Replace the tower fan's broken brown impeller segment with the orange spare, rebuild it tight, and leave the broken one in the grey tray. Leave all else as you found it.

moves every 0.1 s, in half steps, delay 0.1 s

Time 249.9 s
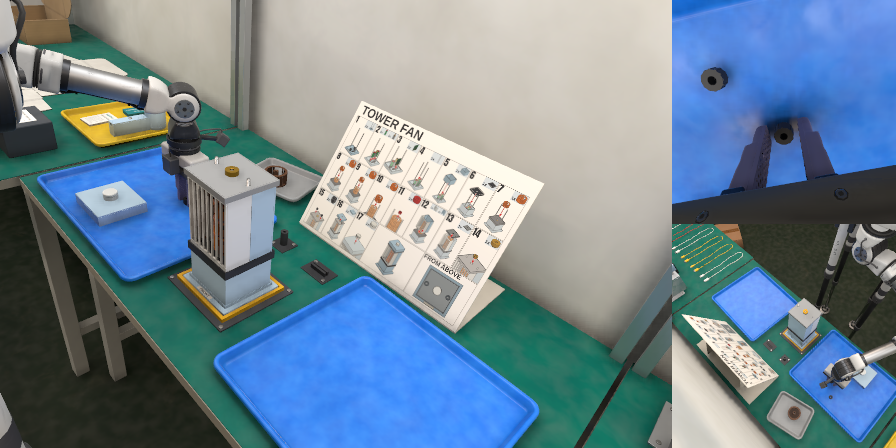C534 R434651477500600500574500432028e357566437

R500500500500500500472
hold
hold
hold
hold
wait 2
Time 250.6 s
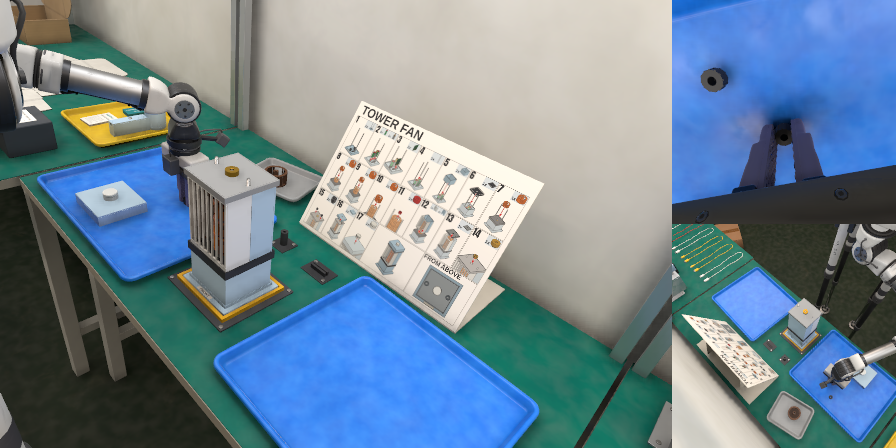C534 R434651477500600500574500432016e357566437

hold
R500470500
R500436500500498500500e490476497
R500406498500486500500e485462496
R501392494500472498500
R505386489500456500500
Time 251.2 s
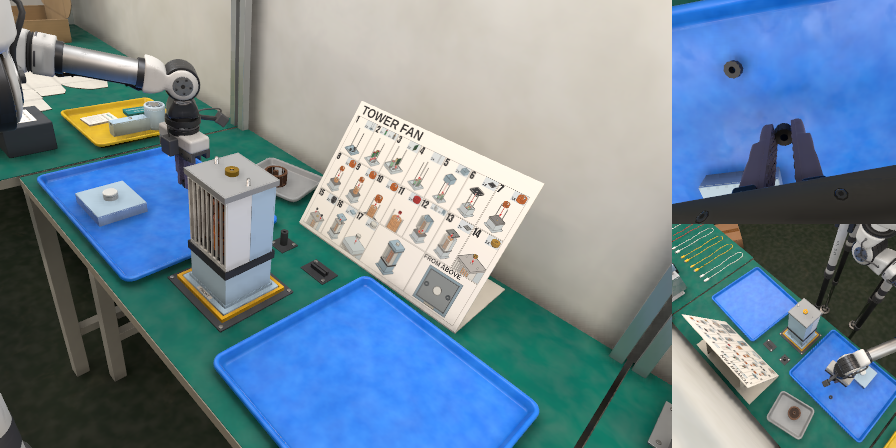C534 R434636477500600500578500437016e355561436

R508386485498446500500
R511388478498440500500
R514390472500438498500
R521394461500436500500
R527400450498436500500
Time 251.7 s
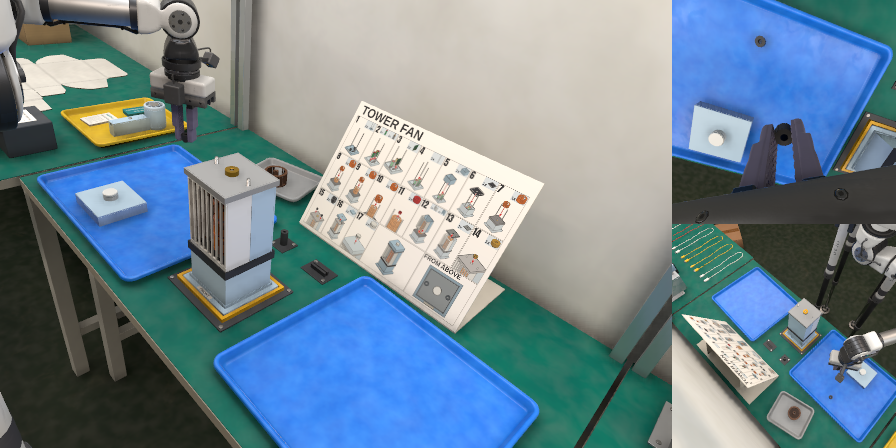C534 R437607471500600501599500484016e353547436

R533412437498438500500
R538424426500438498500
R544442415500436498500
R549458406498436498500
R552476400498438500500
